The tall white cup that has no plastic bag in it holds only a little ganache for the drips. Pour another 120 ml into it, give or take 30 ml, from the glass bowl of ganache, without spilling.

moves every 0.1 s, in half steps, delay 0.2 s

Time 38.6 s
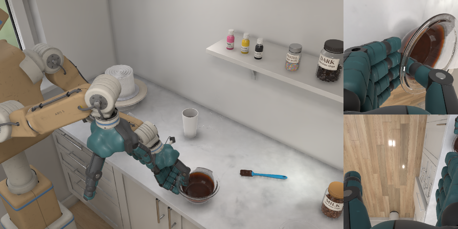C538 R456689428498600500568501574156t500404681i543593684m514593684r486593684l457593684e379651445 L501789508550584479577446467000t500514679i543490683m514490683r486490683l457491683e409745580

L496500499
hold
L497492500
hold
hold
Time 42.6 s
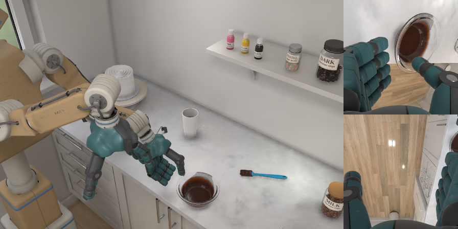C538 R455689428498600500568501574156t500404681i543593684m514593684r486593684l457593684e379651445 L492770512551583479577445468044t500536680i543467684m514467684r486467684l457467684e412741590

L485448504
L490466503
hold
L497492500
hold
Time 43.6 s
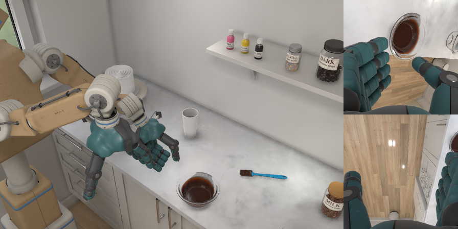C538 R456689428498600500568501574156t500404681i543593684m514593684r486593684l457593684e379651445 L488756513551583479577445468044t500536680i543467684m514467684r486467684l457467684e418736593

hold
hold
hold
hold
hold
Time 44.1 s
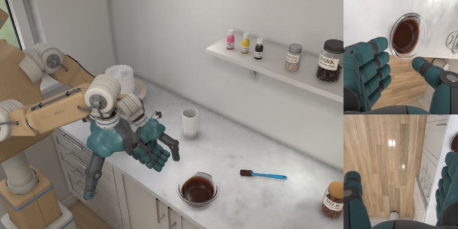C538 R456689428498600500568501574156t500404681i543593684m514593684r486593684l457593684e379651445 L488756513551583479577445468044t500536680i543467684m514467684r486467684l457467684e418736593

hold
hold
hold
hold
hold
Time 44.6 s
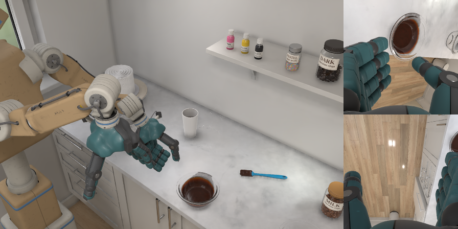C538 R456689428498600500568501574156t500404681i543593684m514593684r486593684l457593684e379651445 L488756513551583479577445468044t500536680i543467684m514467684r486467684l457467684e418736593

done
